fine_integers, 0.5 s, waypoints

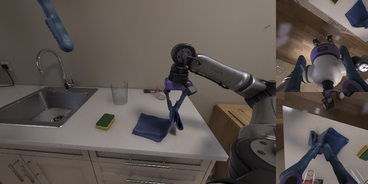R 307 -416 166, 0 0 -100, 71 71 0, 4. L 307 -32 416, 0 0 -100, 0 -100 0, 100. Camera 110 -59 421, 69 -58 -44, -64 -77 0
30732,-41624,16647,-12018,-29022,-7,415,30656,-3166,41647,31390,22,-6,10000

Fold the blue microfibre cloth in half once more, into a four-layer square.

34753,-38462,14658,-9375,-29974,-21,0,30662,-3165,41639,31390,21,-7,10000
